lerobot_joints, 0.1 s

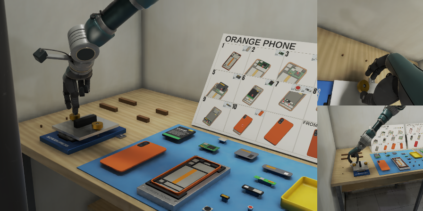R joints 44 70 -89 98 13 -36 87, 468 -356 75, 1 0 -100, 98 -21 1, 33, tips 15 22 124, 23 71 125, 6 71 125, -10 40 66, -22 39 60. Torso joints 893. Base. Camera -471 23 409, 77 -55 -31, -58 -81 1
{"j1.pos": 43.7, "j2.pos": 70.2, "j3.pos": -88.7, "j4.pos": 98.3, "j5.pos": 13.4, "j6.pos": -36.4, "j7.pos": 87.1, "grip.pos": 35, "thumb_x.pos": 15.2, "thumb_y.pos": 22.4, "thumb_z.pos": 124.1, "index_x.pos": 23.5, "index_y.pos": 71.0, "index_z.pos": 125.1, "middle_x.pos": 6.1, "middle_y.pos": 70.9, "middle_z.pos": 124.9, "ring_x.pos": -9.6, "ring_y.pos": 40.2, "ring_z.pos": 66.3, "little_x.pos": -21.6, "little_y.pos": 38.6, "little_z.pos": 60.0, "t1.pos": 893.1, "forward.pos": 0.0, "left.pos": 0.0, "turn_left.pos": 0.0}

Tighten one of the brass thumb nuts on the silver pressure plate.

{"j1.pos": 43.2, "j2.pos": 69.7, "j3.pos": -88.7, "j4.pos": 98.0, "j5.pos": 12.7, "j6.pos": -36.8, "j7.pos": 87.5, "grip.pos": 36, "thumb_x.pos": 15.2, "thumb_y.pos": 21.9, "thumb_z.pos": 124.1, "index_x.pos": 23.4, "index_y.pos": 71.1, "index_z.pos": 125.1, "middle_x.pos": 6.1, "middle_y.pos": 71.1, "middle_z.pos": 125.0, "ring_x.pos": -9.5, "ring_y.pos": 40.2, "ring_z.pos": 66.6, "little_x.pos": -21.5, "little_y.pos": 38.6, "little_z.pos": 60.2, "t1.pos": 893.1, "forward.pos": 0.0, "left.pos": 0.1, "turn_left.pos": 0.0}
